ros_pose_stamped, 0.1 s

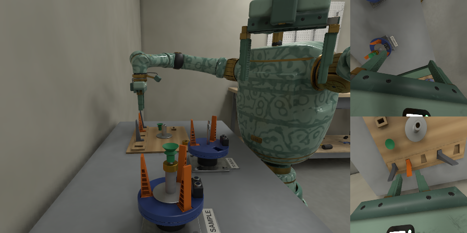R 553 -337 138, -1 0 -100, 44 90 0, 36. L 525 353 313, 0 0 -100, -48 88 0, 110. Base. Camera 854 599 330, -44 -86 -24, -89 46 0
right_pose: {position: {x: 0.5534, y: -0.3368, z: 0.1377}, orientation: {x: -0.225, y: -0.974, z: 0.000, w: 0.004}}
right_gripper: {position: 0.0357}
left_pose: {position: {x: 0.5250, y: 0.3535, z: 0.3133}, orientation: {x: 0.247, y: -0.969, z: -0.002, w: 0.000}}
left_gripper: {position: 0.1100}
base: {forward: 0.0000, left: 0.0000, turn_left: 0.000}

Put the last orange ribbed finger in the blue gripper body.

right_pose: {position: {x: 0.5557, y: -0.3415, z: 0.1261}, orientation: {x: -0.199, y: -0.980, z: 0.004, w: 0.001}}
left_pose: {position: {x: 0.5252, y: 0.3539, z: 0.3130}, orientation: {x: 0.247, y: -0.969, z: -0.002, w: 0.000}}
base: {forward: 0.0000, left: 0.0001, turn_left: 0.000}
